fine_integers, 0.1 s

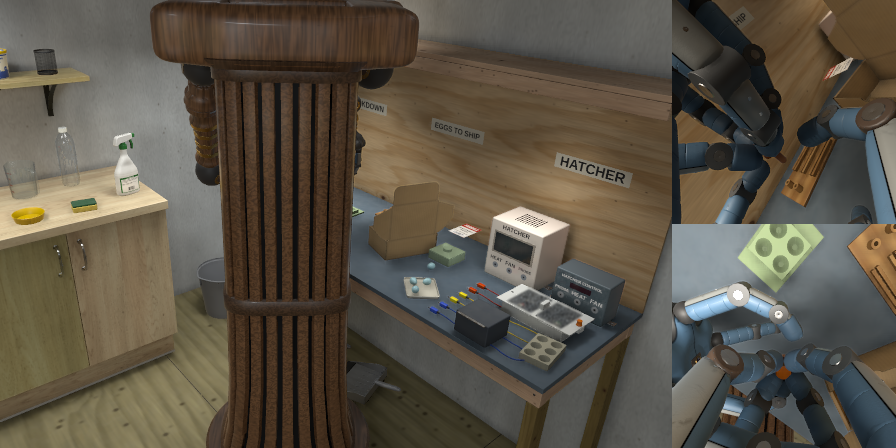R 585 -231 1076, 0 0 -100, -79 -61 0, 10, tips 0 -15 178, 14 0 178, 1 15 179, -16 0 179. L 581 -240 1044, -12 -99 0, -99 12 1, 45, tips 0 31 164, 110 0 179, 0 -34 172, -129 0 171. Base. Camera -1605 -21 1858, 91 -7 -42, -6 -100 3
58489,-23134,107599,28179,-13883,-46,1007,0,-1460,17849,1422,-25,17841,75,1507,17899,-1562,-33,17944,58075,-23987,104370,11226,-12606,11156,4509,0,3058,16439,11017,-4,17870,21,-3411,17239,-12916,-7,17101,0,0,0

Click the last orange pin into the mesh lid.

58248,-24729,107581,28201,-13821,-51,0,0,-422,17247,-60,38,16923,-27,-257,16883,314,3,16867,58278,-22663,104397,11234,-12605,11150,5776,0,3663,16542,11037,-4,17889,21,-4218,17537,-12858,-7,17073,-2,-1,2
